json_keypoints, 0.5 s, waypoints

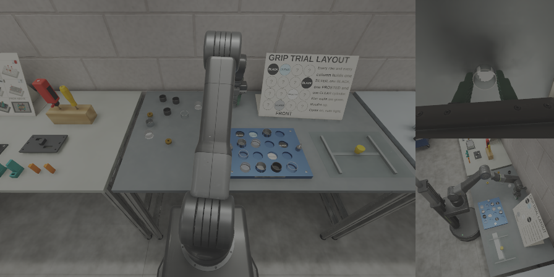R 733 -140 25, 0 0 -100, 0 -100 0, 38. Base. Head 0 49. Camera -89 -1 670, 66 0 -75, 0 -100 0
{"arm": {"points": [732.6, -140.1, 145.2, 732.6, -111.4, 25.1, 732.6, -169.5, 25.3]}, "base": [0.0, 0.0, 0.000], "head": [-0.001, 0.851]}

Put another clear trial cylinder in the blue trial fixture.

{"arm": {"points": [726.0, -143.4, 174.8, 726.6, -116.7, 54.7, 726.5, -170.8, 54.9]}, "base": [0.0, -0.1, 0.000], "head": [-0.003, 0.850]}
